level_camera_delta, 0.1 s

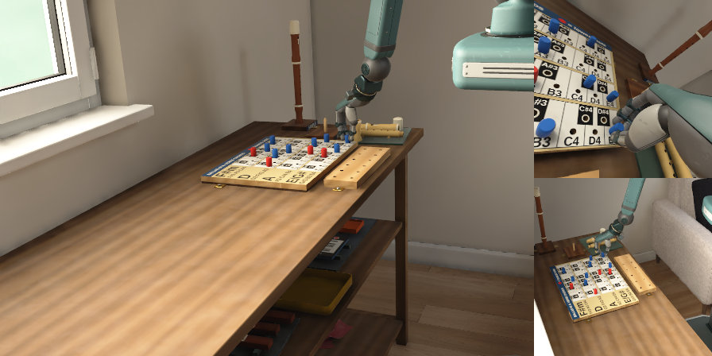R 201 497 1865, 0 100 0, -50 0 87, 7, tips 14 36 124, 24 59 126, 6 57 125. Base. Camera 1318, -2 31 95, 100 7 0

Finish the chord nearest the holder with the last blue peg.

R500500500500500500502t500498500i500502500m500501500 B500500500
